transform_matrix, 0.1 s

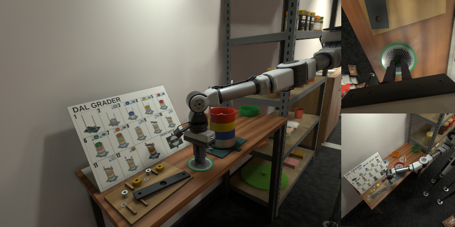R 586 615 19, -1 0 -100, 99 -14 -1, 15. Base. Camera 245 1148 407, 63 -72 -30, -77 -63 -9
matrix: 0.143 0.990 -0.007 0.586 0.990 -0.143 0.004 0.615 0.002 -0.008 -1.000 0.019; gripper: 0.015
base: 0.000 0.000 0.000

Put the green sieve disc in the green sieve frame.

matrix: 0.143 0.990 -0.008 0.586 0.990 -0.143 0.004 0.615 0.003 -0.008 -1.000 0.032; gripper: 0.000
